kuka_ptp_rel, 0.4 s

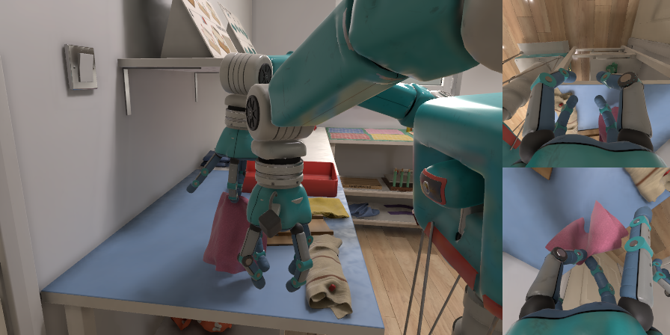R joints 117 16 -87 61 109 -84 -20, 510 57 166, 9 0 -100, 5 100 1, 0, tips 0 -7 120, 83 0 119, 0 6 120, -84 0 118. L joints 119 67 -108 116 -68 69 105, 424 225 120, -1 1 -100, 74 67 0, 43, tips 0 29 123, 28 0 123, 0 -28 123, -28 0 123. Torso joints 296. Base. Camera 405 646 371, 12 -96 -24, -99 -13 0

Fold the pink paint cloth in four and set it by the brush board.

L: GRIP(44.1)
